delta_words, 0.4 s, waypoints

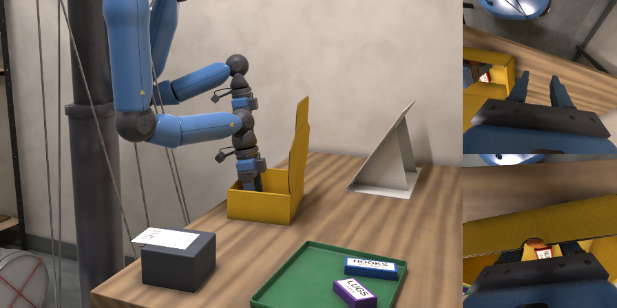R 74 434 1297, 20 98 -6, 28 0 96, 65. L 57 291 1530, 17 98 -4, 28 -1 96, 44. Base. Camera 454, 0 23 97, 100 -1 0

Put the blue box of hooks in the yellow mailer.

R up 23 open 7 L right 0 B500500500
